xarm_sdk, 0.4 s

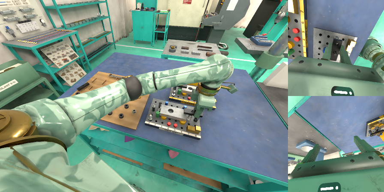R 533 -305 1059, 48 0 -87, 0 100 1, 110. L 517 -5 941, -4 -7 -100, -96 -26 5, 26. Base. Camera 155 43 1324, 59 38 -71, 54 -84 0
right.set_servo_cartesian([532.6, -305.4, 1059.3, 179.6, 29.0, 179.7])
right.set_gripper_position(850)
left.set_servo_cartesian([516.5, -5.5, 941.5, 176.9, -3.1, -74.7])
left.set_gripper_position(199)
base.move(0.0, 0.0, 0.0)

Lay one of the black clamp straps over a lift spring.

right.set_servo_cartesian([532.9, -305.0, 1059.3, 179.6, 29.0, 179.7])
left.set_servo_cartesian([516.6, -6.6, 930.8, 179.6, -0.3, -74.7])
left.set_gripper_position(0)
base.move(-0.1, 0.0, 0.0)
